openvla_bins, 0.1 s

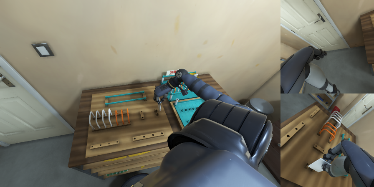R 127 54 757, 0 66 76, -98 13 -12, 0, tips 15 38 124, 24 52 126, 6 52 126, -10 39 62, -22 40 55. L -464 240 227, 0 66 75, 66 56 -50, 96, tips 15 12 123, 21 -106 124, 4 -106 125, -13 -107 122, -28 -104 102. Base. Head -41 49. Camera 759, 0 -66 -75

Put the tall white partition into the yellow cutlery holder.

143 118 120 128 136 140 0 128 128 128 128 128 128 128 128 128 128 128 128 128 128 128 128 128 128 128 128 128 255 128 128 128 128 128 128 128 128 128 128 128 128 128 128 128 128 128 128 128 128
